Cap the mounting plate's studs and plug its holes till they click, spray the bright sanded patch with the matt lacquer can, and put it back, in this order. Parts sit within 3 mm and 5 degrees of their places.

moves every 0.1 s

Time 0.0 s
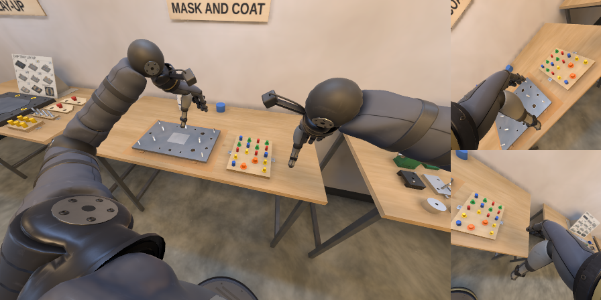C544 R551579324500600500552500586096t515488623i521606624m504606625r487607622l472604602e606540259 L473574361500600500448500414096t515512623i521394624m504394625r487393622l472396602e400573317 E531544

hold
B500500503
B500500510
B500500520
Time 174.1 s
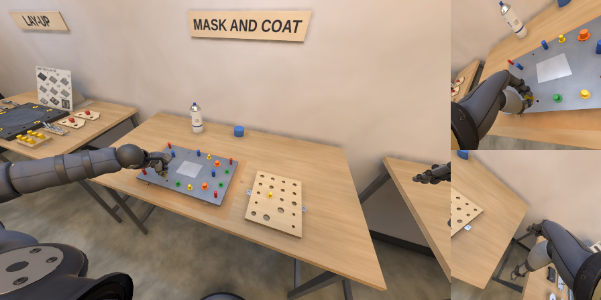C541 R619580293500600500531500595096t515488623i521606624m504606625r487607622l472604602e636554195 L433631354500600500500500400004t515463624i524446625m507442626r490457556l478458550e372561279 E518541

L500518500
L500509500
hold
L500500500
hold
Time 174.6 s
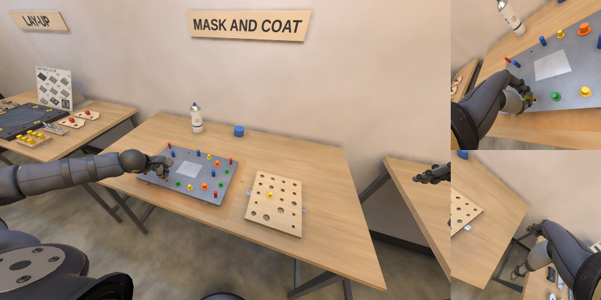C541 R619580293500600500531500595096t515488623i521606624m504606625r487607622l472604602e636554195 L433634354500600500500500400004t515463624i524446625m507442626r490457556l478458550e372563280 E518541

Lt500490497i499503499
L500502500
L500504501
L500505501
L501506500
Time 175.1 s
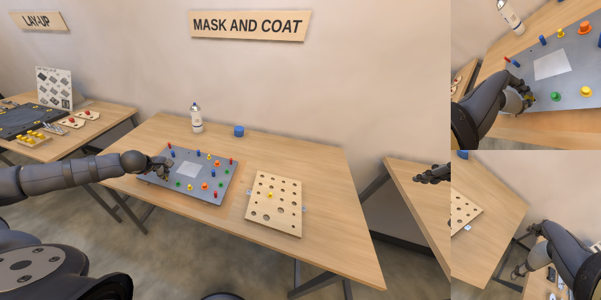C541 R619580293500600500531500595096t515488623i521606624m504606625r487607622l472604602e636554195 L433636354500600500500500400004t515463624i524446625m507442626r490457556l478458550e373564280 E518541

L501506500
L500506500
L499506500
L500505499
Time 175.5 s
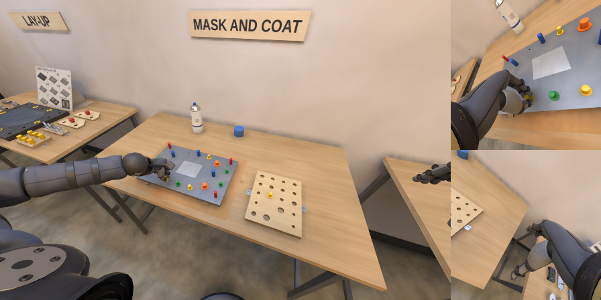C541 R619580293500600500531500595096t515488623i521606624m504606625r487607622l472604602e636554195 L433638354500600500500500400004t515463624i524446625m507442626r490457556l478458550e373565281 E518541

hold
hold
hold
L500504500
L500509500
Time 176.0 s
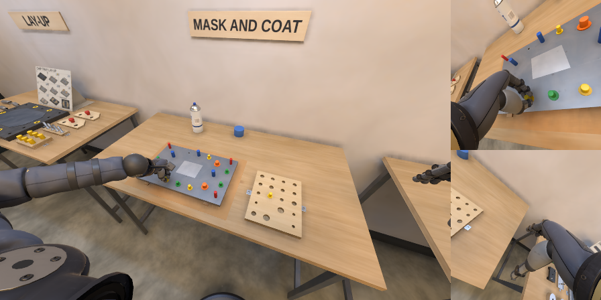C541 R619580293500600500531500595096t515488623i521606624m504606625r487607622l472604602e636554195 L433639354500600500500500400004t515463624i524446625m507443626r490457556l478458550e373565281 E518541

L500513500
L500517499t500488496m499508497
L500518499t500486495
L499521499t502484495i499504499
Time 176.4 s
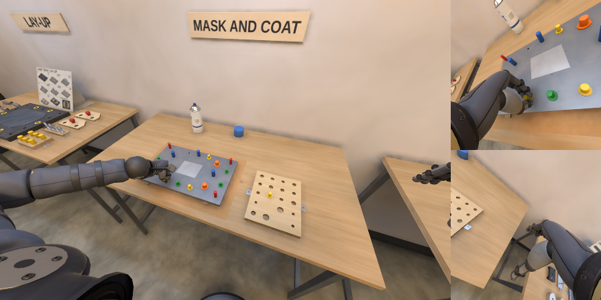C541 R619581293500600500531500595096t515488623i521606624m504606625r487607622l472604602e635554196 L433641356500600503500503400003t515464625i523448624m506445624r490457556l478458550e373566283 E518541

Li499504499m500506498
hold
L498521498
hold
L498519498t501487496i500502499m500504499
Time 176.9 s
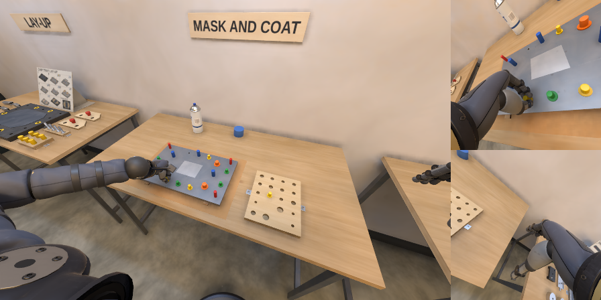C541 R619581293500600500531500595096t515488623i521606624m504606625r487607622l472604602e635554197 L433641356501600503500503400003t515465625i523449624m506445624r490457556l478458550e373566283 E518541

L498512498t500496499i500501500m500502500
L499504498t500501500i500499500m500499500
L499501498t500503500i500498500m500498500
L499499498t500504500i500497500m500497500
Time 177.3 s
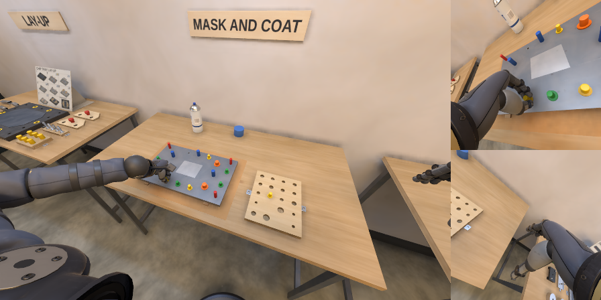C541 R619580292500600500531500595096t515488623i521606624m504606625r487607622l472604602e636554195 L434640354501600501500501400006t515467625i523448624m506444624r490457556l478458550e373566281 E518541

L499493498t500504500i500495500m500496500
L500485499i500491500m500493500r500502504l500501503
L503472500i500491500m500493500r500501503
L508462499500501500500m500497501r500502507l501502506
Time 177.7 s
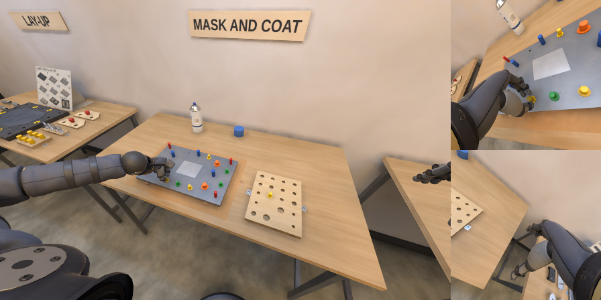C541 R619580293500600500531500595096t515488623i521606624m504606625r487607622l472604602e636554195 L434634354500600501500501400018t515470625i523439624m506437624r490459558l478459553e373563280 E518541

L524467496500504500500i500498501r500501504l501501503
L540478493500507500500e509508517
L550489491500509500500r500500502l500500502
L553496492500511500500r500500502
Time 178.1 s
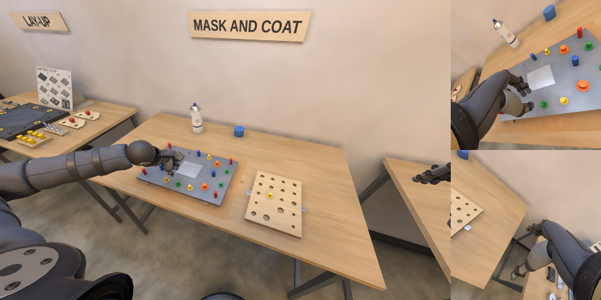C541 R619581293500600500531500595096t515488623i521606624m504606625r487607622l472604602e636554195 L449624352500600501491501400019t515470625i523436625m506436625r490460562l478460556e376566286 E518541

L554501491499513500500r500500502
L554500490500514500500t500499499r500500502l500500502
L554500490500514500500r500500502
L554500490500515500500l501500501e531517529
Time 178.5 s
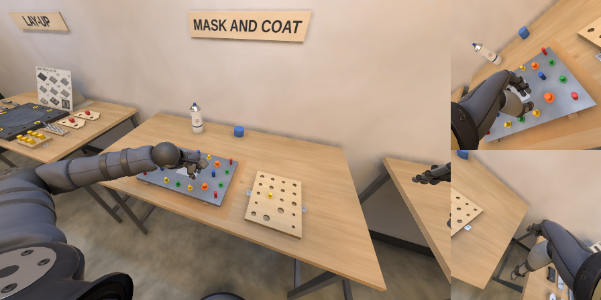C541 R619581293500600500531500595096t515488623i521606624m504606625r487607622l472604602e636554195 L472624347500600500471500404018t515470624i523436625m506436625r490460565l478461559e387577299 E518541

L554500491500516500500l501500501e533514528
L554500491500516499500e535514525
L554500491500515499500e537514523
L553500490500515500500e540513522
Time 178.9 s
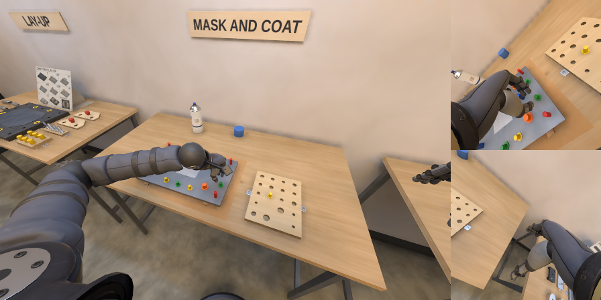C541 R619581293500600500531500595096t515488623i521606624m504606625r487607622l472604602e635554195 L495624343500600500450500414018t515469624i523436625m506436625r490460566l479461560e403583310 E518541

L553500490500516500500e541511520
L554500490500515500500e542507519
L554500491500514499500
L553500491500513499500
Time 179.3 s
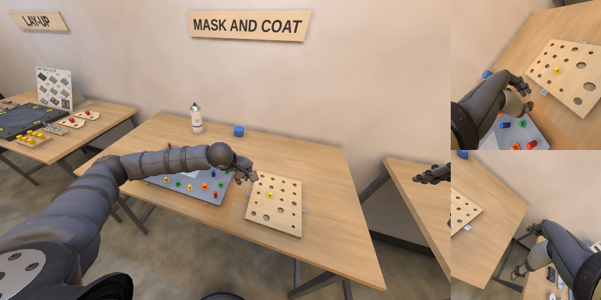C541 R619581293500600500531500595096t515488623i521606624m504606625r487607622l472604602e635554195 L519624339500600500432500427018t515469624i523436625m506436625r490460566l479461560e422586318 E518541

L553500490500512500500
L552502490501511500500
L545512492501508499500
L535523494500505499500e530509499
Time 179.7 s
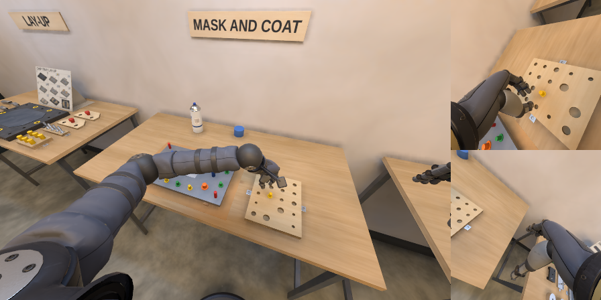C541 R619581293500600500531500595096t515488623i521606624m504606625r487607622l472604602e635554195 L540626335500600500421500439018t515469624i523436625m506436625r490460566l479461560e441589322 E518541

L519530496
L506530499
L499524500
L498516500
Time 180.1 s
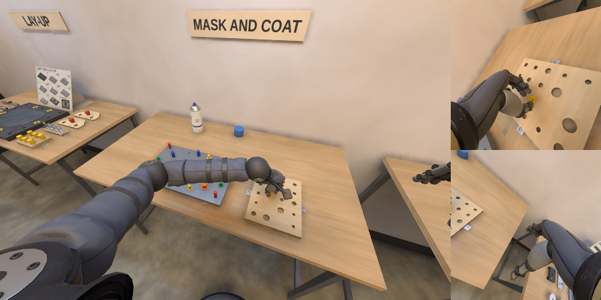C541 R619580293500600500531500595096t515488623i521606624m504606625r487607622l472604602e636554195 L546638334500600499420500440018t515469624i523436625m506436625r490460566l479461560e445594319 E518541

L499509500
hold
hold
hold
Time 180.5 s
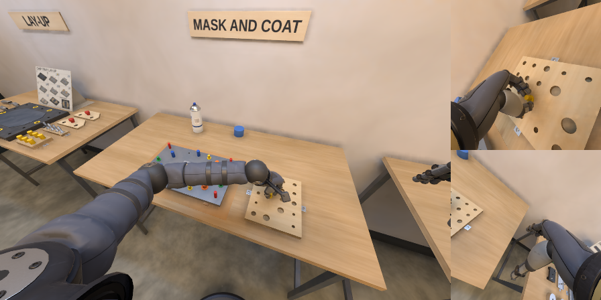C541 R619580293500600500531500595096t515488623i521606624m504606625r487607622l472604602e635554195 L546640334500600500420500440018t515469624i523436625m506436625r490460566l479461560e445595319 E518541

L499500501t500497500i500504500m500504500
L499501501t500496500i500505500m500505500
Lm500505500
Lt500497500i500505500m500505500
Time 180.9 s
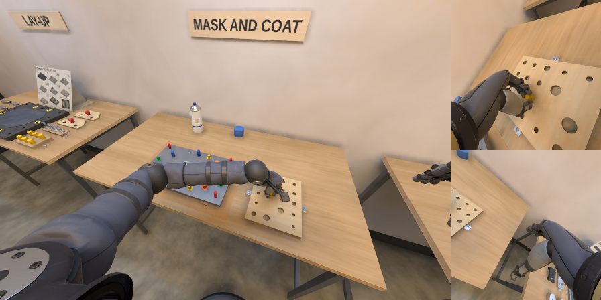C541 R619580293500600500531500595096t515488623i521606624m504606625r487607622l472604602e635554195 L546640335500600500420500440010t515466624i523441625m506441625r490460566l479461560e445595319 E518541

Lt500497500i500505500m500505500
L500499500t500497500i500505500m500505500
L500494500t500499500i500501499m500501499
L500487499t500494498i500503499m500503498r500500499l500500499
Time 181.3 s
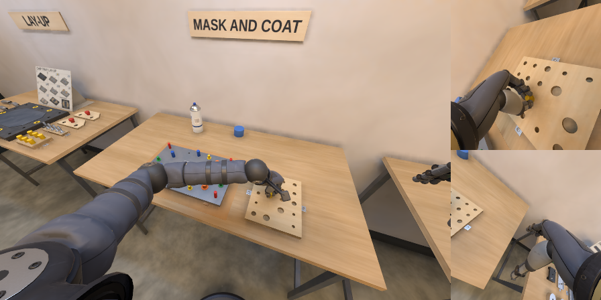C541 R619580293500600500531500595096t515488623i521606624m504606625r487607622l472604602e635554195 L546639334501600500420500440007t515466625i524444625m506444626r490460566l479461560e445594319 E518541

L500476500t501488496i499504498m500504497r500500497l500500497
L498467502t501486495i499506498m500506497
L489463508500499500500r500500497
L478468515500497500500i498507497m500507497r500500497l501499498e482480507
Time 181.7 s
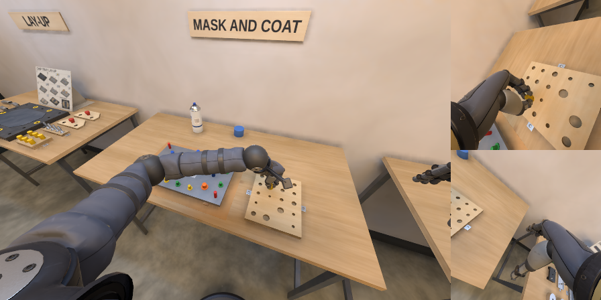C541 R619581293500600500531500595096t515488623i521606624m504606625r487607622l472604602e635554195 L542625337501600500421500439004t515463624i524444625m506444625r490460563l479460557e443589322 E518541

L467480522500495500500l501499498
L459493527500492500500r500500497l501499498
L456500530500491500500r500500497l500500498
L457501530499490500500
